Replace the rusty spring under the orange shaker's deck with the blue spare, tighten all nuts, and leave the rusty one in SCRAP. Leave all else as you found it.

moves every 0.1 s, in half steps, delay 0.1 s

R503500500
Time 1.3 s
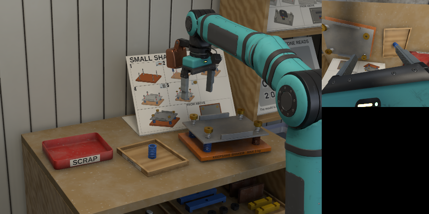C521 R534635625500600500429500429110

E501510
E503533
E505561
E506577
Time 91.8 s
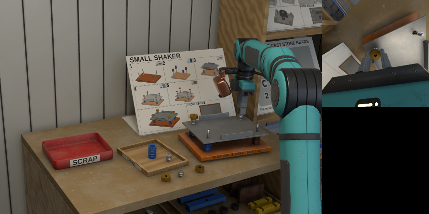C521 R579666671500600500525500403027

R502500501502362501500
R502500501502362501500
R501500501500364500500
R503500501500398500500
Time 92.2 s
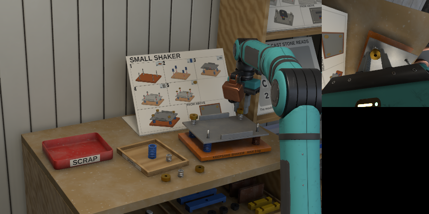C521 R579666671500600500587500452027

R503500501500442500500
hold
hold
hold
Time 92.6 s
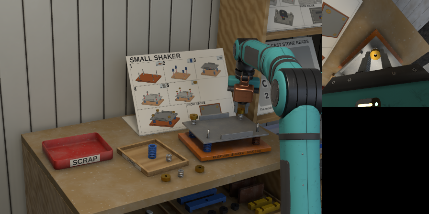C521 R579666671500600500599500485027

R502500500500546502514
R502500500500590500500
R502500500500628500500
R503502501500638500500
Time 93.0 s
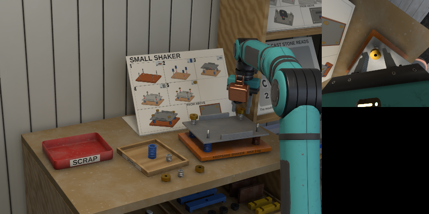C521 R579666671500600500590500457041

R503502501501640502500
R503502500501638501500
R503500500500638500500
R503500499500638500500
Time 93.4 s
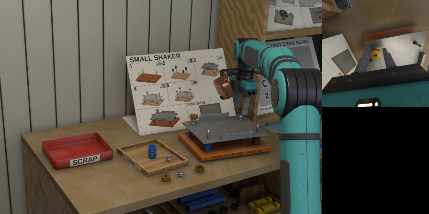C521 R579666671500600500530500405041

R504500501500638500500
R504502500500638500500
R504500499500638500500
R502502499500638500500
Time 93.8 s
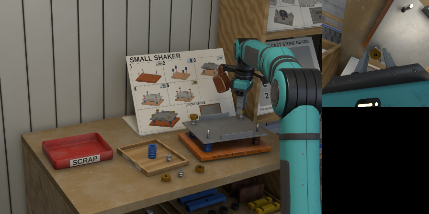C521 R579666671500600500451500413041

R502500499501638502500
R503502500501638501500
R503500499500638500500
R504500501500638500500
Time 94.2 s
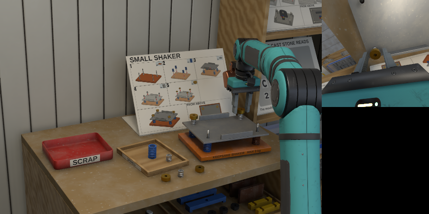C521 R579666671499600500403499476041

R502500500500638498500
R502502500500638500500
R502502499500638500500
R503500501500638500500
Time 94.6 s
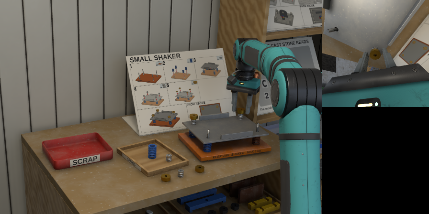C521 R579666671500600500416500554041

R503500500500638500500
R503500500500638500500
R503502499500638500500
R504500499500638500500
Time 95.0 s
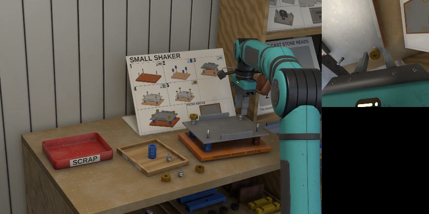C521 R579666671500600500481500598041

R504500500500638500500
R502500500500640500500
R502500499498640501500
R502502499498638501500
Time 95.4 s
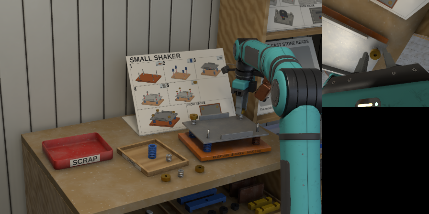C521 R579666671500600501559499581041

R503502500499618501500
R504502501500574500500
R504500502500512500460
R504500501500444500500
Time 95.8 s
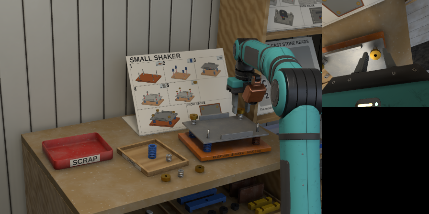C521 R579666671500600500595500531041

R502500501499396502500
R503500499499370502500
R503500499500362500500
R503500500500360500500
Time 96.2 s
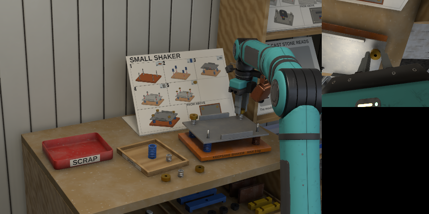C521 R579666671500600500563500577029

R503500501500360500500
R503500501500362500500
R504500501500362500500
R504500500500362500500
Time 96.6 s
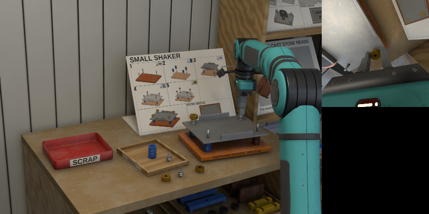C521 R579666671500600500487500599029

R504500501500362500500
R504500502500362500500
R503500502500362500500
R504500502500362500500
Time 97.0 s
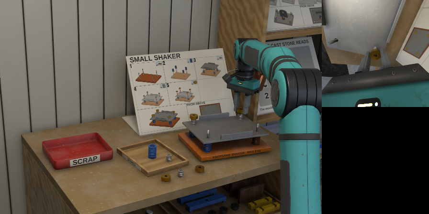C521 R579666671500600500419500558029

R504500502500362500500
R503500503500362500500
R502500502500360500500
R502500502500360500500
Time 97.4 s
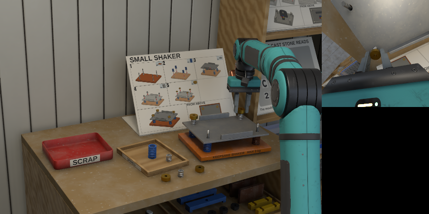C521 R579666671500600500402500481029

R501500502500360500500
R504500502500362500500
R503500503500362500500
R501500502500362500500
